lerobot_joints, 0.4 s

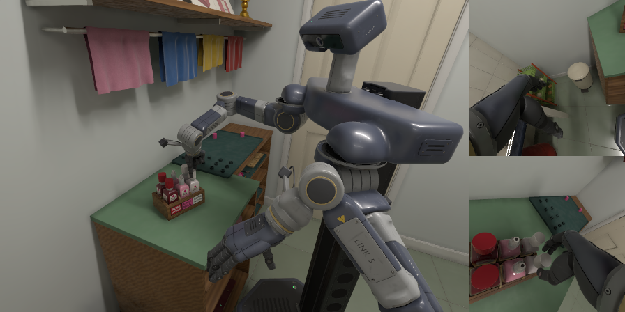R joints 36 89 -100 95 69 -112 147, 461 -251 164, 0 0 -100, 0 -100 0, 39, tips 16 20 124, 24 73 125, 7 74 126, -10 41 59, -22 41 53. L joints 101 61 -55 144 78 -101 27, 293 294 264, 0 0 -100, -100 0 0, 96, tips 15 12 123, 21 -106 124, 4 -106 125, -13 -107 122, -28 -104 102. Torso joints 583. Base. Camera 343 619 678, -6 -89 -45, -100 5 4
{"right_j1.pos": 36.2, "right_j2.pos": 89.1, "right_j3.pos": -99.9, "right_j4.pos": 95.2, "right_j5.pos": 68.9, "right_j6.pos": -111.9, "right_j7.pos": 147.1, "right_grip.pos": 40, "right_thumb_x.pos": 15.5, "right_thumb_y.pos": 19.5, "right_thumb_z.pos": 124.0, "right_index_x.pos": 24.3, "right_index_y.pos": 72.8, "right_index_z.pos": 125.2, "right_middle_x.pos": 6.6, "right_middle_y.pos": 73.8, "right_middle_z.pos": 125.5, "right_ring_x.pos": -9.9, "right_ring_y.pos": 41.4, "right_ring_z.pos": 59.4, "right_little_x.pos": -22.0, "right_little_y.pos": 41.0, "right_little_z.pos": 53.5, "left_j1.pos": 101.0, "left_j2.pos": 61.3, "left_j3.pos": -55.3, "left_j4.pos": 144.2, "left_j5.pos": 77.6, "left_j6.pos": -101.3, "left_j7.pos": 27.2, "left_grip.pos": 100, "left_thumb_x.pos": 15.1, "left_thumb_y.pos": 12.0, "left_thumb_z.pos": 123.1, "left_index_x.pos": 21.1, "left_index_y.pos": -105.7, "left_index_z.pos": 124.2, "left_middle_x.pos": 4.0, "left_middle_y.pos": -106.2, "left_middle_z.pos": 125.3, "left_ring_x.pos": -12.5, "left_ring_y.pos": -106.9, "left_ring_z.pos": 121.5, "left_little_x.pos": -28.1, "left_little_y.pos": -104.4, "left_little_z.pos": 102.2, "t1.pos": 583.4, "forward.pos": 0.0, "left.pos": 0.0, "turn_left.pos": 0.0}

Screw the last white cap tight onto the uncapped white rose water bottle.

{"right_j1.pos": 38.2, "right_j2.pos": 96.4, "right_j3.pos": -106.4, "right_j4.pos": 102.0, "right_j5.pos": 68.8, "right_j6.pos": -100.6, "right_j7.pos": 139.0, "right_grip.pos": 40, "right_thumb_x.pos": 15.6, "right_thumb_y.pos": 19.7, "right_thumb_z.pos": 124.0, "right_index_x.pos": 23.4, "right_index_y.pos": 73.4, "right_index_z.pos": 125.2, "right_middle_x.pos": 6.6, "right_middle_y.pos": 73.3, "right_middle_z.pos": 125.5, "right_ring_x.pos": -9.9, "right_ring_y.pos": 40.2, "right_ring_z.pos": 65.1, "right_little_x.pos": -21.6, "right_little_y.pos": 39.8, "right_little_z.pos": 57.8, "left_j1.pos": 101.1, "left_j2.pos": 61.4, "left_j3.pos": -55.0, "left_j4.pos": 144.2, "left_j5.pos": 77.9, "left_j6.pos": -101.4, "left_j7.pos": 27.3, "left_grip.pos": 100, "left_thumb_x.pos": 15.1, "left_thumb_y.pos": 12.0, "left_thumb_z.pos": 123.1, "left_index_x.pos": 21.1, "left_index_y.pos": -105.7, "left_index_z.pos": 124.2, "left_middle_x.pos": 4.0, "left_middle_y.pos": -106.2, "left_middle_z.pos": 125.3, "left_ring_x.pos": -12.5, "left_ring_y.pos": -106.9, "left_ring_z.pos": 121.5, "left_little_x.pos": -28.1, "left_little_y.pos": -104.4, "left_little_z.pos": 102.2, "t1.pos": 583.1, "forward.pos": 0.0, "left.pos": 0.0, "turn_left.pos": 0.0}
